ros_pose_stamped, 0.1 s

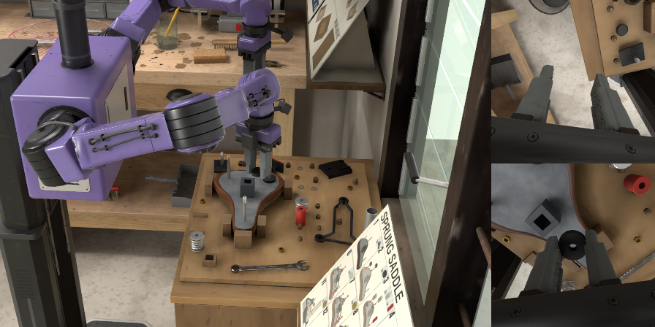R 439 26 949, 1 0 -100, 87 -50 1, 29. L 410 349 1037, 0 0 -100, -43 -90 0, 44. Base. Camera 495 -1299 1793, -5 85 -53, 100 7 1
right_pose: {position: {x: 0.4386, y: 0.0265, z: 0.9489}, orientation: {x: 0.866, y: 0.499, z: 0.003, w: 0.003}}
right_gripper: {position: 0.0286}
left_pose: {position: {x: 0.4103, y: 0.3485, z: 1.0368}, orientation: {x: -0.976, y: 0.218, z: 0.002, w: 0.001}}
left_gripper: {position: 0.0443}
base: {forward: 0.0000, left: 0.0000, turn_left: 0.000}

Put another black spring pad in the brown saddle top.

right_pose: {position: {x: 0.3873, y: 0.0788, z: 0.9558}, orientation: {x: 0.866, y: 0.500, z: 0.002, w: 0.001}}
right_gripper: {position: 0.0240}
